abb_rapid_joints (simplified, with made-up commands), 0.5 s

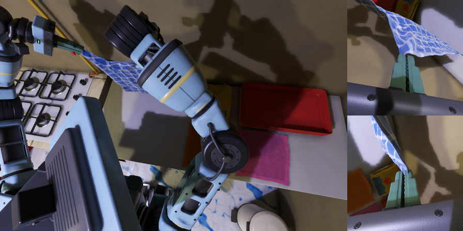R joints 156 27 -86 76 95 -99 -40, 584 -166 493, 50 0 -87, 87 0 50, 2. L joints 134 28 -56 66 112 -92 -115, 588 118 498, 17 -72 -67, -17 65 -74, 2. Torso joints 382. Base. Camera 240 -317 898, 33 16 -93, 16 -98 -11
T_ROB_R: MoveAbsJ [156.4,27.1,-85.9,76.3,94.7,-99.2,-40.3], v10, fine, tool0;
T_ROB_R: g_MoveTo 2.0;
T_ROB_L: MoveAbsJ [134.4,28.5,-55.9,65.6,112.1,-91.5,-115.3], v10, fine, tool0;
T_ROB_L: g_MoveTo 1.7;
Set_torso [381.5];
Set_base [0.0,0.0,0.0];

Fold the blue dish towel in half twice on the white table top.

T_ROB_R: MoveAbsJ [156.4,27.2,-85.9,76.6,94.7,-99.2,-40.2], v10, fine, tool0;
T_ROB_R: g_MoveTo 3.0;
T_ROB_L: MoveAbsJ [134.4,28.6,-55.9,66.0,112.1,-91.4,-115.2], v10, fine, tool0;
T_ROB_L: g_MoveTo 2.8;
Set_base [-2.3,-0.1,0.0];
